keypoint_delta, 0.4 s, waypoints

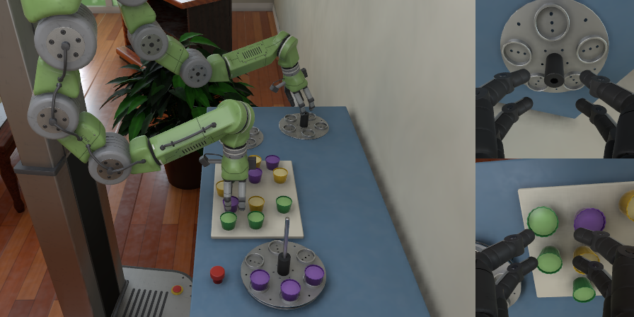R -5 825 977, 1 100 -1, 3 1 100, 42, tips 18 -29 147, 18 29 146, -18 29 147, -18 -29 146. L 228 828 1498, 31 94 13, -38 0 92, 54, tips 19 35 147, 18 -35 147, -18 -34 147, -18 34 147. Base. Camera 919, 0 58 82, 100 0 0

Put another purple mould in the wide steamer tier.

R487508550499500507500499498t500500500i500500500m500501500r500501500 L500500500502500496498500505t500500500i500500500m500500500r500500500
